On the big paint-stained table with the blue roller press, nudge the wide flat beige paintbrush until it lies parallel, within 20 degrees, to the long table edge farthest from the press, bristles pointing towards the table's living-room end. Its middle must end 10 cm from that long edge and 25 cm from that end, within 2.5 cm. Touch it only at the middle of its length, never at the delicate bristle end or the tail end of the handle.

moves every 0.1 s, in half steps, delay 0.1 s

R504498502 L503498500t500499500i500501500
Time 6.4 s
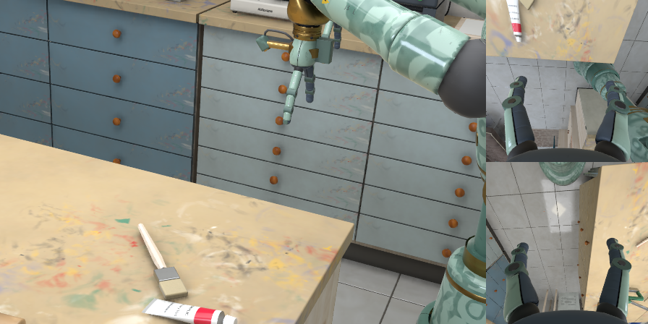C524 R539584565501600500462500407083t500451596i500549597e577550615 L521583486500600500538500593083t500550596i500451597e566556445

L493508500501502502500t500490500i500512500
L477526502502504506500t500488500
L460544502504508509500t500489500i500511500
L445558502508510511500t500492499i500510499e482508510
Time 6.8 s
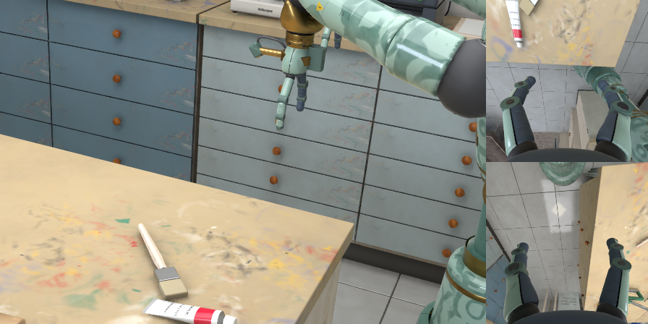C524 R540584566501600500462500408083t500451596i500549597e578550615 L517587486497600501540500592067t500539597i500461597e565557445

L438568502509510513500t500494500i500511500e478510513
L435570502508512514500t500495500i500511500e474506518
L435568502508512514500t500495500i500512500e469504522
L436566503508512514500t500494500i500511500
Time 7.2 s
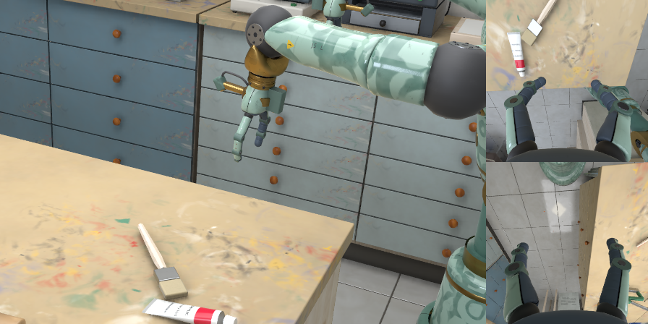C524 R539584565501600500462500407083t500451596i500549597e578550615 L502602486489599508547498588048t500532597i500473597e561558448

L438568502508512514500t500493500i500505500
L437568500508510514500t500492500i500504500
L435568502508510514500t500493500
L436566503508512514500t500493498i500514496
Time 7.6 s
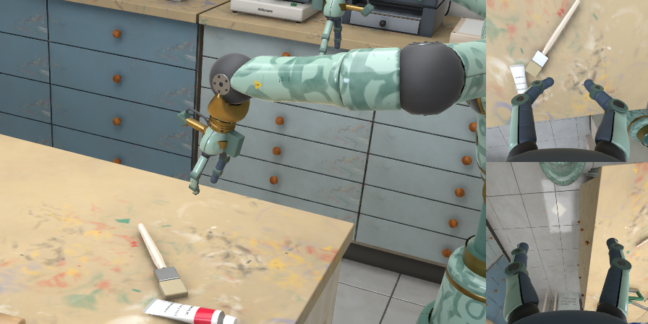C524 R540584566501600500462500407083t500451596i500549597e578549615 L488617487480597515554499584031t500523597i500481597e554560453

L441564503506512513500t500496500i500501500
L442560501506510513500t500491498i500512496
L452550502507508510500t500499501i500495502
L464538501506506508500i500495501
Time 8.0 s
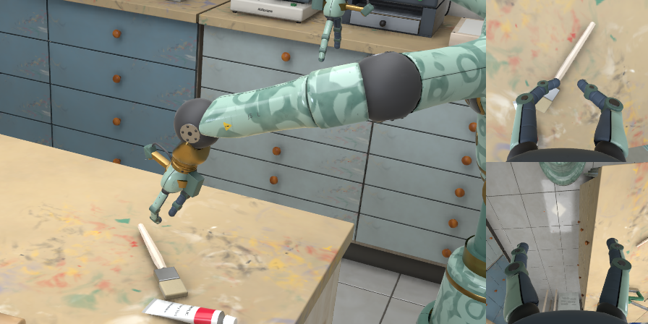C524 R539584566501600500462500407083t500451596i500549597e578549615 L474631487473594521561500579015t500515595i500489595e545566464

L481522501
L496508501500502503500
hold
L504496502
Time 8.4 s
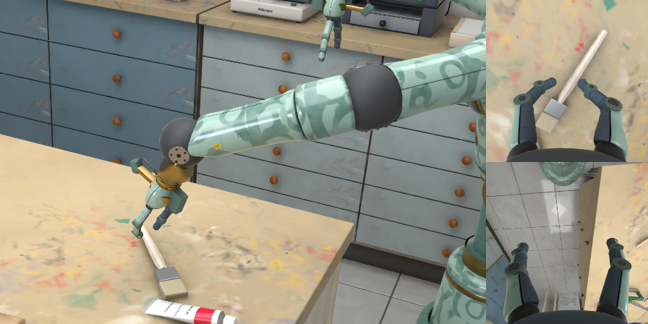C524 R540584566501600500462500407083t500450596i500549597e578549615 L470635487471593524563500577023t500517597i500483597e542572470

hold
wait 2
L506496501
L508494501
L510494503
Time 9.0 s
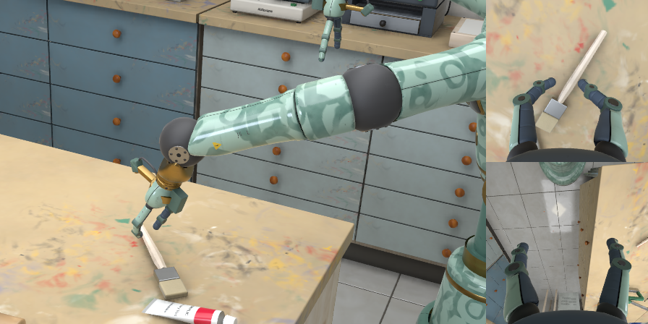C524 R539584566501600500462500408083t500451596i500549597e578549615 L470635487471593523563500578024t500517597i500483597e542572470

hold
hold
L507500500
L518518495
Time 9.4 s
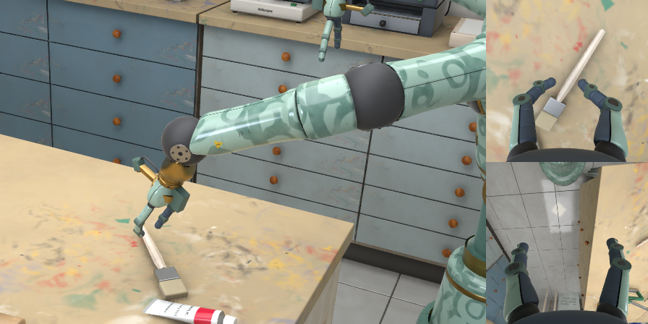C524 R540584566501600500462500407083t500451596i500549597e578549615 L471635487471593523563500578024t500517597i500483597e542572469

L528536490
L521538492503498500500
L509530499503496500500
L502524503500484500500
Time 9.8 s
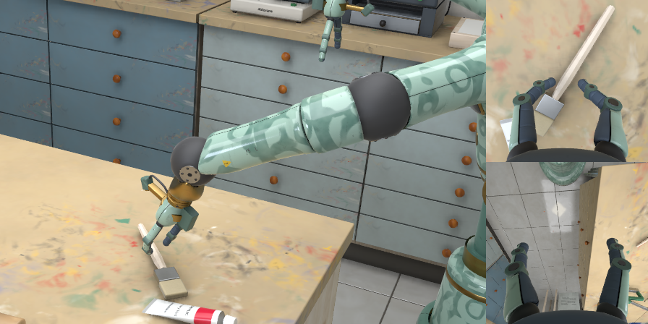C524 R540584565501600500462500407083t500450596i500549597e578549615 L474642485471592524562499578024t500517597i500483597e544574467

L503518508498472501500e490498514
L507508510499466498500
L510498515499464498500
L516496526497464495500
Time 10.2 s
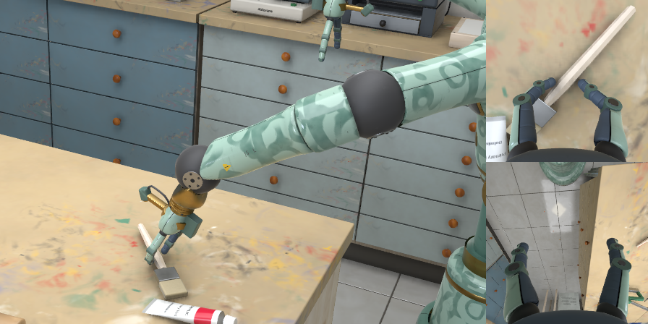C524 R539584566501600500462500408083t500451596i500549597e578550615 L474646487467593517545499589024t500517597i500483597e543574469

L521496537497466492500e490490514
L525496546498466490500e490496517
R503500500 L527498552496466488500e489502522
L526498558497466485500e488508528
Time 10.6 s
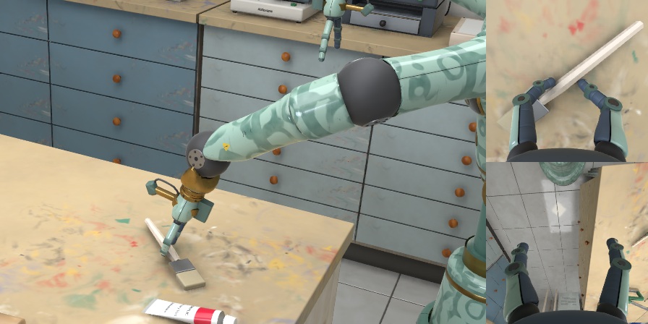C524 R540584566501600500462500408083t500451596i500549597e578549615 L478645495470595507522499598024t500518597i500482597e541571471

L525498560498468484500e485502538
L523496560498468484500e481500545
L518496561500468486500
L517498562500470486500
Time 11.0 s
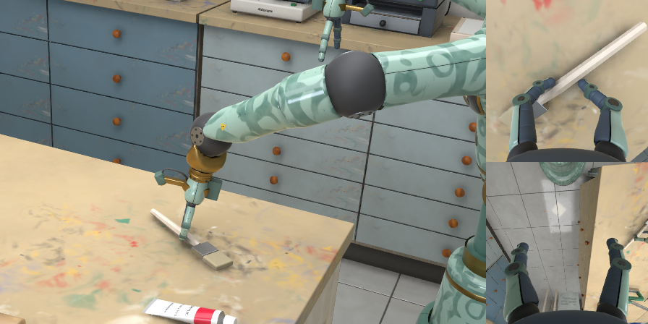C524 R539584565501600500462500407083t500451596i500549597e577550615 L482645507480598500498500600024t500518597i500482597e538571477

L514496561501470484500
L511496561502470486500
L508498560504470488500
L506498554504474488500
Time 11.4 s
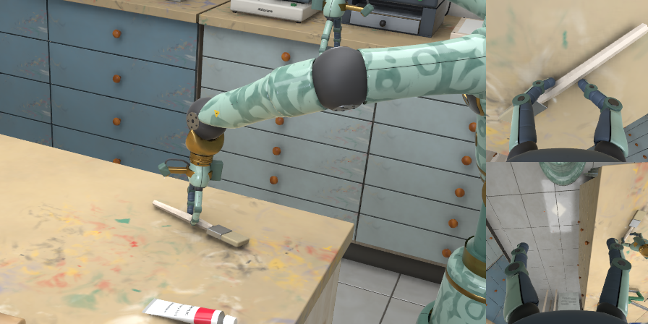C524 R539584565501600500462500407083t500450596i500549597e577550615 L484645520491600498476500597024t500518597i500482597e535572488

L505498548505476489500
L502496538504482492500
L503498525501488494500
L504498512500494497500
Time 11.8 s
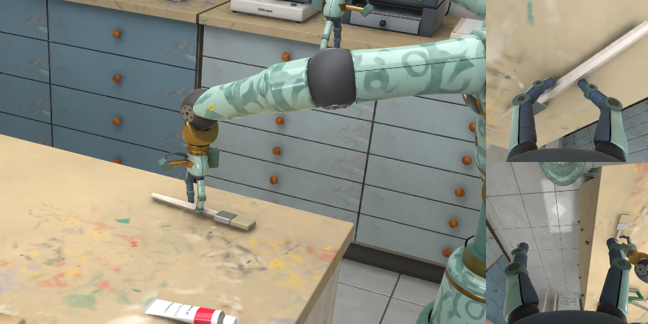C524 R539584566501600500462500407083t500450596i500549597e577550615 L485645529499600500461500592024t500518597i500482597e534576498

hold
hold
hold
hold
hold
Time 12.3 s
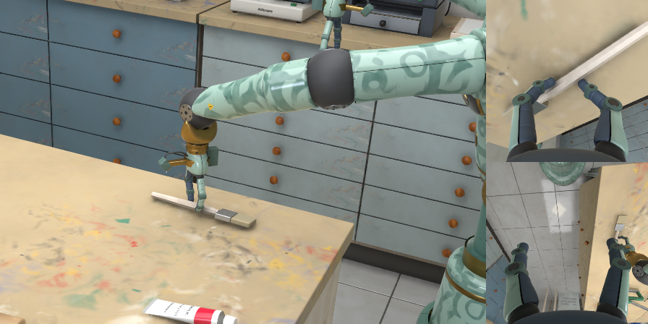C524 R539584565501600500462500407083t500451596i500549597e577550615 L484646530500600500460500591024t500518597i500482597e534576500

L503498498
hold
hold
hold
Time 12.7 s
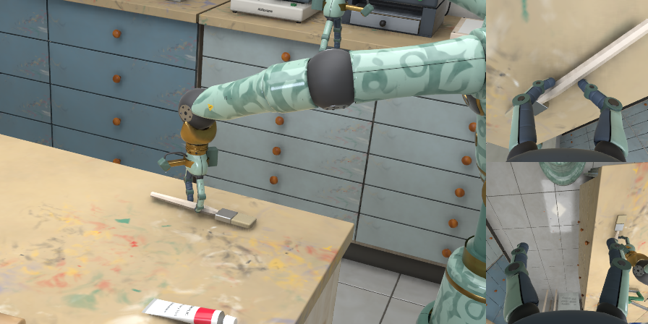C524 R539584565501600500462500408083t500451596i500549597e577550615 L484646530500600500460500591024t500518597i500482597e534577500

L506482501500504500500t500512500i500489500
L506464501500510500500t500523500i500477500
L509442499500512500500i500479500
L515426497500512500500e499448474
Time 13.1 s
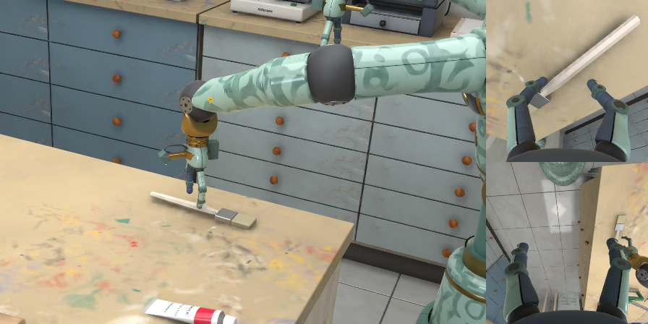C524 R539584566501600500462500407083t500450596i500549597e577550615 L485641530500600500464500593053t500533597i500469598e534574498

L530416494500512500500
L542418490500512500500
L552428488500510500500
L557440487500508500500
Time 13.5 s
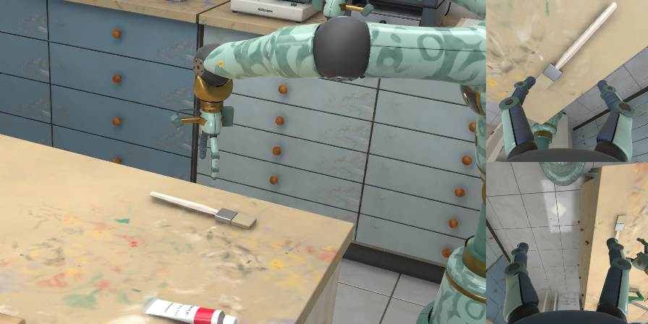C524 R539584565501600500462500407083t500450596i500549597e577550615 L491624528500600500472500596069t500540597i500460597e535562489

L549458490500506500500
L534476493
L518488497
hold
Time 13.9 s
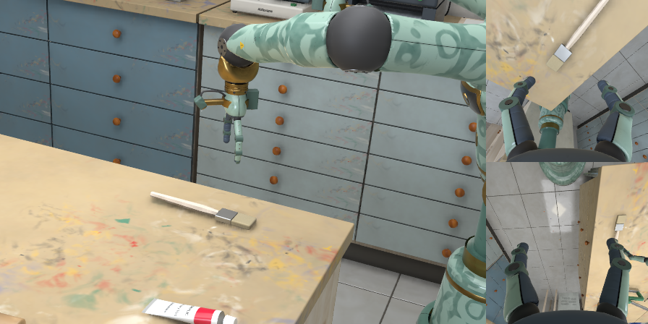C524 R539584565501600500462500408083t500450596i500549597e577550615 L499617526500600500475500597069t500540597i500460597e538556479

L506498501
hold
hold
hold
hold
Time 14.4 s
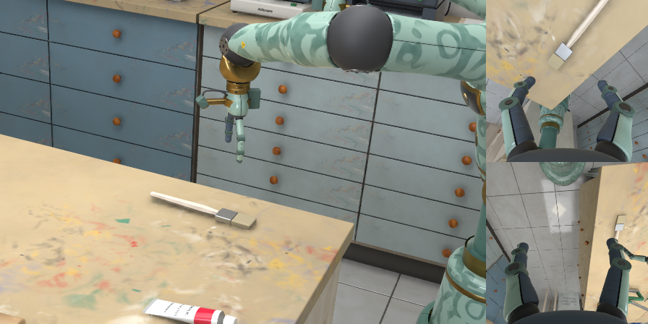C524 R539584565501600500462500407083t500450596i500549597e577550615 L500617526500600500475500597069t500540597i500460597e538556478

L501498502
hold
L502500503
hold
hold
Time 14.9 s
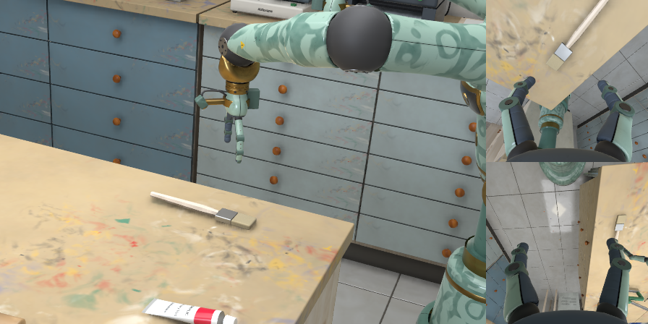C524 R539584565501600500462500407083t500450596i500549597e577550615 L499617526500600500475500597069t500540597i500460597e538556479

hold
hold
hold
hold
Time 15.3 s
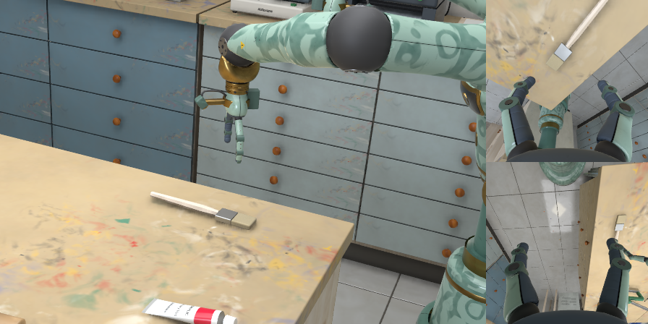C524 R539584565501600500462500407083t500450596i500549597e577550615 L499617527500600500475500597069t500540597i500460597e538556479

hold
hold
hold
hold
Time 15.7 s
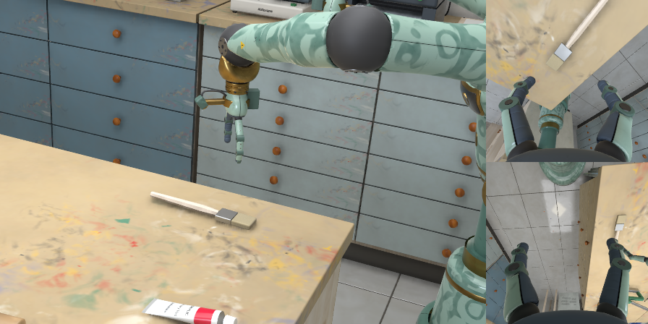C524 R539584565501600500462500407083t500450596i500549597e577550615 L499617527500600500475500597069t500540597i500460597e538556479

done
